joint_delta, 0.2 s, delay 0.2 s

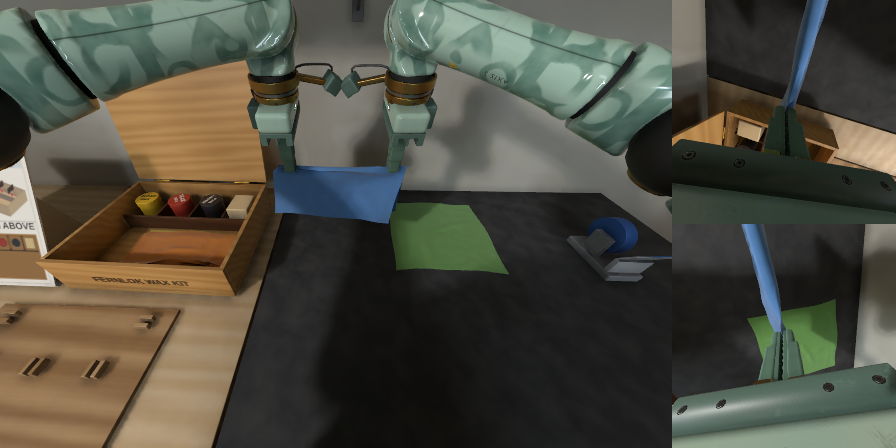R joints 119 19 -84 73 135 -125 8, 619 -106 224, 16 -2 -99, 99 0 16, 2. L joints 125 17 -94 71 138 -113 2, 620 87 224, 16 0 -99, -99 0 -16, 2. Torso joints 199. Base. Head 0 42. Camera 214 0 438, 74 0 -67, 0 -100 0

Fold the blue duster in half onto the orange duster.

R502502499505502500503498 L503501500504501500503498 B500500500
